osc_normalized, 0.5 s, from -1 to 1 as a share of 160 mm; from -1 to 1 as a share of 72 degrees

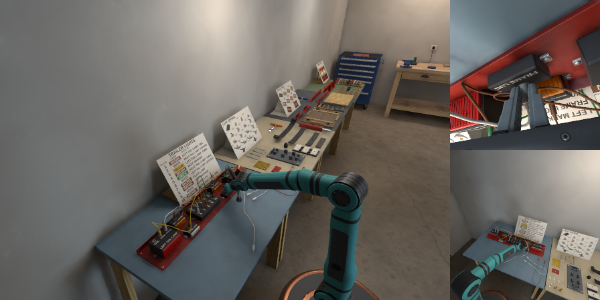R 542 -544 864, 39 -60 -70, 84 53 1, 11. Base. Camera 584 721 1859, -2 -87 -49, -100 4 -1

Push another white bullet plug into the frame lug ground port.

[0.001, -0.001, 0.003, 0.003, 0.003, 0.000, 0.53, 0.000, 0.000, 0.000]
